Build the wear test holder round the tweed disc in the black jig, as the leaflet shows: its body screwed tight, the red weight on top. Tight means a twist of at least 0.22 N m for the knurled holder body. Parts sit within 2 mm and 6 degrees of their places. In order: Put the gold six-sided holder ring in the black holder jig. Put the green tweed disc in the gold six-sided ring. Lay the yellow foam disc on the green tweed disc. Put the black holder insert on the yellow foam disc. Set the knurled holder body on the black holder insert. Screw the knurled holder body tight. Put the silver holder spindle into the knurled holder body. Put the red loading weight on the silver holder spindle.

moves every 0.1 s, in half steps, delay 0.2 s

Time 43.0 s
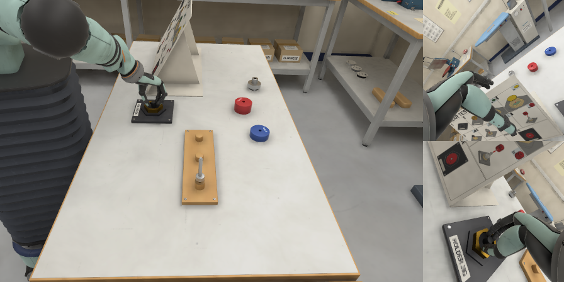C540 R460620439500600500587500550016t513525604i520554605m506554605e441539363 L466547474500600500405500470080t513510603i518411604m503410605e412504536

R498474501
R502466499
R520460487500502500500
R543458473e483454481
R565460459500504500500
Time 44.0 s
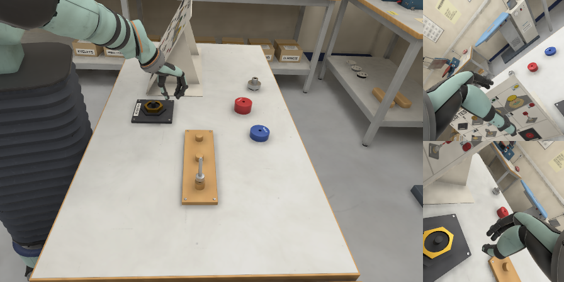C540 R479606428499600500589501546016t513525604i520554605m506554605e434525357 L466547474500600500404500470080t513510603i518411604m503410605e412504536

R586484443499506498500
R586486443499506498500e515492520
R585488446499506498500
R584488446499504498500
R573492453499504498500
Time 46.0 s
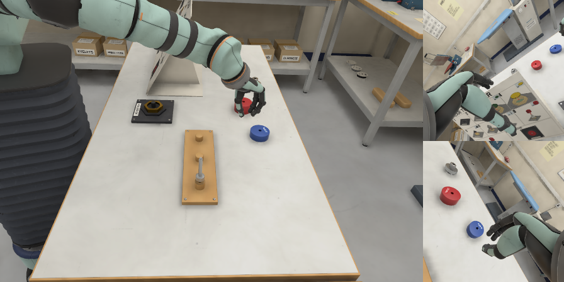C540 R528602409500600500590500544016t513525604i520554605m506554605e447528368 L464547480500600500407500464080t513510603i518411604m503410605e406504538

B495487566
B495486571
B495485574
B495485574
B495486570
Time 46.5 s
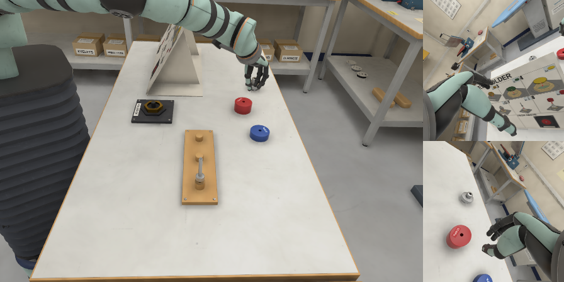C540 R535602448500600500576500565016t513525604i520554605m506554605e467528388 L455547501500600500419500441080t513510603i518411604m503410605e385504542

B495487565
B496488558
B497490548
B497493536
B498496523
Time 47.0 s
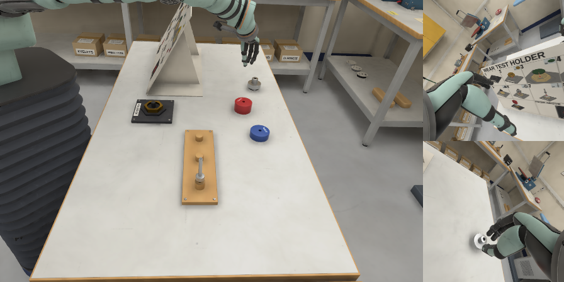C540 R533602484500600500558500581016t513525604i520554605m506554605e481528410 L443547517500600500435500424080t513510603i518411604m503410605e365504541

B499498510
hold
hold
hold
hold
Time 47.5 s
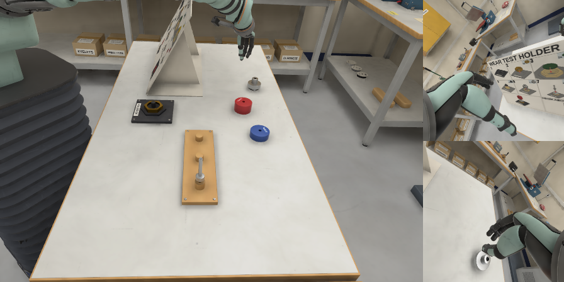C540 R532602491500600500555500584016t513525604i520554605m506554605e483528415 L440547520500600500438500421080t513510603i518411604m503410605e361504540

hold
hold
R508496494500504500500t500497500i500502500m500502500
R522500486500510500500t500492500i500508500m500508500
R535510480500516500500t500487500i500513500m500513500
R544522476499522498500t500483500i500517500m500517500
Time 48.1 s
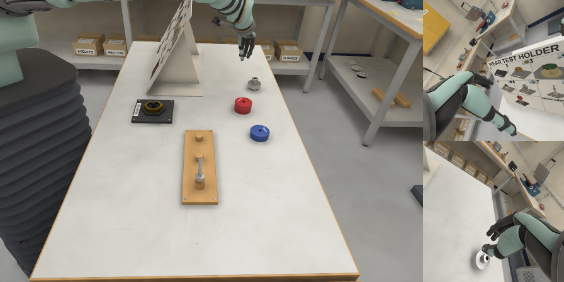C540 R533602490500600500556500583017t513525604i520554605m506554605e483528415 L441547520500600500438500421080t513510603i518411604m503410605e361504540

R537534480499522498500t500484500i500515500m500515500
R522538486499520498500
R509532492499514498500
R503520497499508498500
R497508499
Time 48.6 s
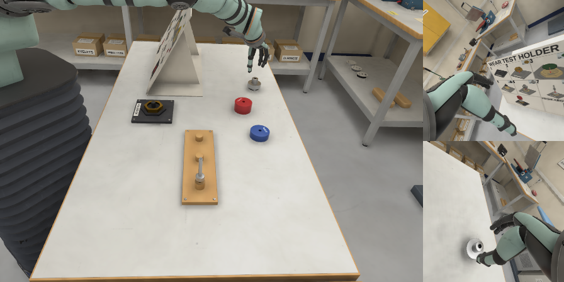C540 R543610485500600500570500572056t512505605i520574605m506574605e483534418 L441547520500600500438500421080t513510603i518411604m503410605e361504540

hold
hold
hold
R497506499t500503500i500498500m499499500
R496516500t500508500i499496500m499497499
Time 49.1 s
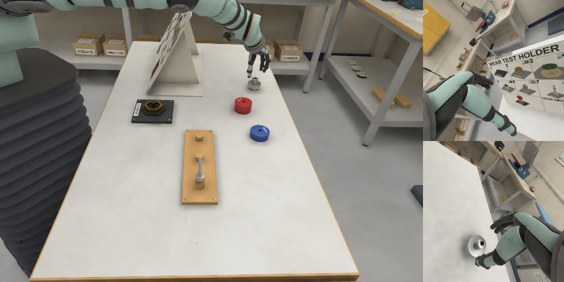C540 R544613485500600500572500569060t512503604i520575605m506575605e483535420 L441547520500600500438500421080t513510603i518411604m503410605e361504540

R494524501t500503500i500499500m500499500
R496530500t500499500
R497532499t500497500
R496526500i500501500
R496518500
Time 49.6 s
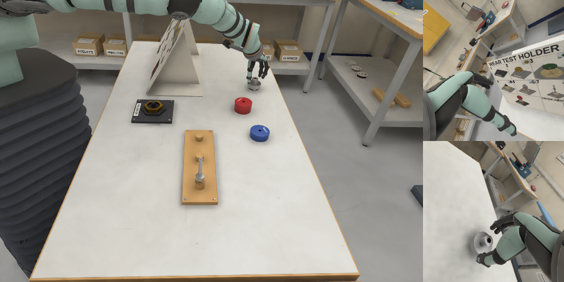C540 R544621485500600500572500569056t512505604i520574605m506574605e483541422 L441547520500600500438500421080t513510603i518411604m503410605e361504540

R496510500
hold
R496498500
hold
Rt500506500i500494500m500494500
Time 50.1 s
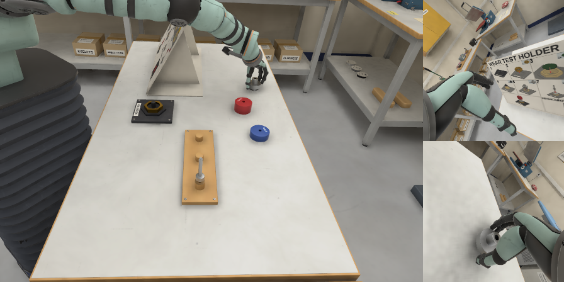C540 R544624485500600500572500569057t512505604i520574605m506574605e482544423 L441547520500600500438500421080t513510603i518411604m503410605e361504540

Rt500510500i500490500m500489500
Rt500505500i500497500m500498500
R495494498t500501500i500499500m500499500
Rt500501500i500499500m500498500
Rt501509499i499494500m500493499
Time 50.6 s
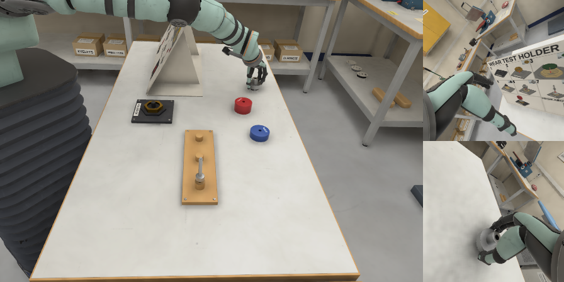C540 R544625485500600500572500569045t512511605i520568605m506568605e482544423 L441547520500600500438500421080t513510603i518411604m503410605e361504540

Rt501516498i499490499m499490498
Rt501519497i499490499m499490498
hold
Rt501520496i499489498m500490497
Rt501519496
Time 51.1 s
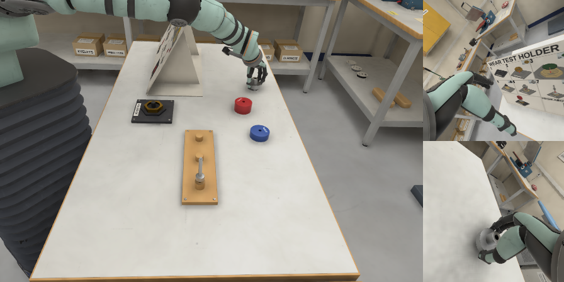C540 R544625485500600500572500569040t512513604i520566605m505565605e482544423 L441547520500600500438500421080t513510603i518411604m503410605e361504540

Rm500491498
Rt501518497i499490499
Rt501517497i499491499m500492498
Rt501516497
R494494501t501515498i500492499m500493499
hold
Rt501514498
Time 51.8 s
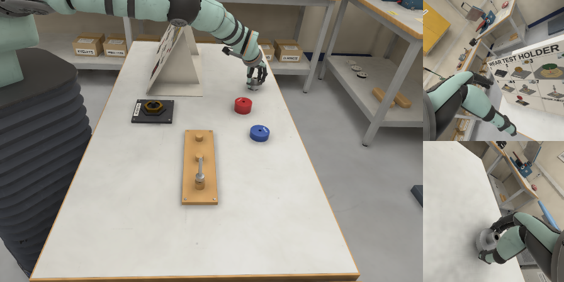C540 R544625485500600500572500569040t512512604i520566605m505565605e482544423 L441547520500600500438500421080t513510603i518411604m503410605e361504540

hold
Rt501513498i499493499m500494498
R495492498
R495480498t501512498
R496466500e502478499
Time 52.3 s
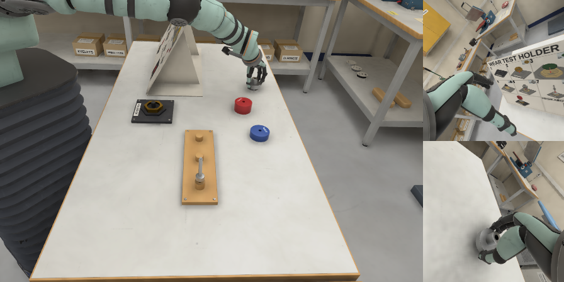C540 R544624485500600500572500569040t512512604i520566605m505565605e482543423 L441547520500600500438500421080t513510603i518411604m503410605e361504540

R496450500t501514498e500464496
R496436500t501515498
R495422498t501516498i499492499m500493499
R495418498
R495424498
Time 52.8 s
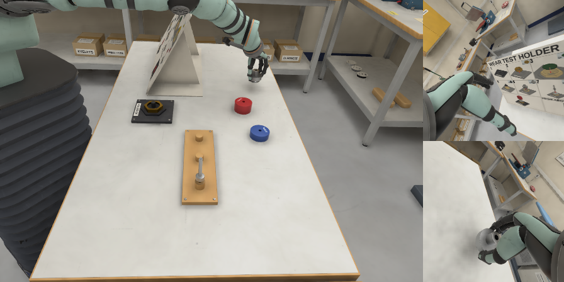C540 R544613485500600500572500569041t512512604i520566605m505565605e483533419 L441547520500600500438500421080t513510603i518411604m503410605e361504540

R496436500
R496452500t501514498i499493499
R496468500
R496482500t500513498m500494498
hold
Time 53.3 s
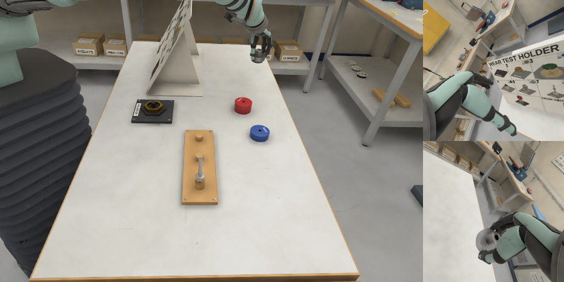C540 R543597485500600500572500569040t512512604i520566605m505565606e482526416 L441547520500600500438500421080t513510603i518411604m503410605e361504540

hold
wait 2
Rt501514498
R497496499
R497496499502500499500
hold
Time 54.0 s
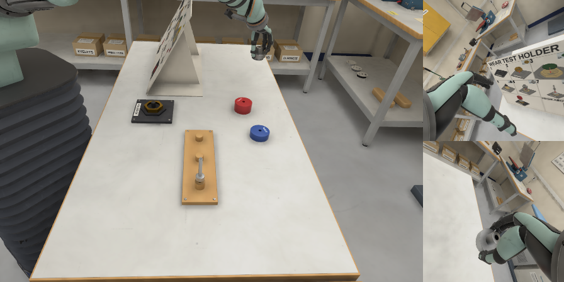C540 R543596485500600500572500569041t512512604i520566605m505565605e482526415 L441547520500600500438500421080t513510603i518411604m503410605e361504540

hold
B499500499
B491496492
B478491479
B464486466
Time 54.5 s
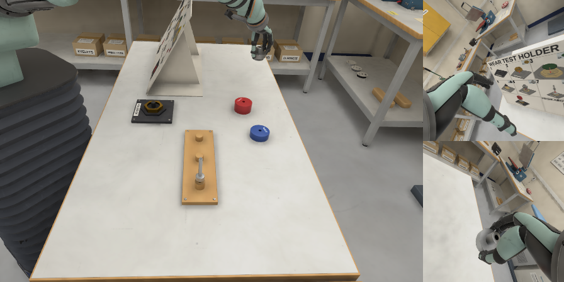C540 R544596484500600500573500569041t512512604i520566605m505565605e482526412 L441547519500600500438500422080t513510603i518411604m503410605e362504538

B456483458
B455482457
B461484463
B472489474
B488496488
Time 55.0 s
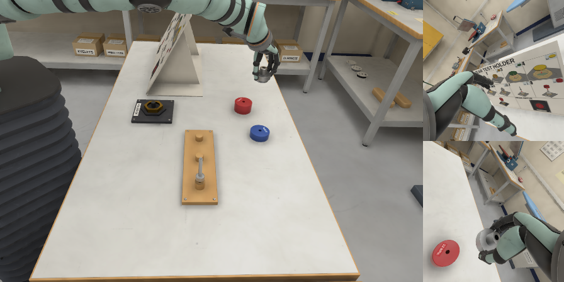C540 R540595434501600501581499558041t512512604i520566605m505565605e469525372 L443546482500600501428501431080t513510603i518411604m503410605e368504514

hold
hold
hold
hold
hold
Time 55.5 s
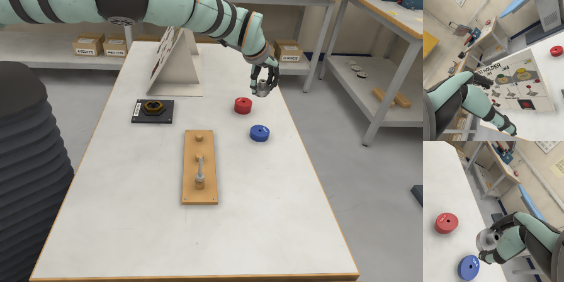C540 R539596427500600500583500556041t512512604i520566605m505565605e466526368 L444547480500600499426499433080t513510603i518411604m503410605e368504511

hold
hold
hold
hold
R481494502500496500500
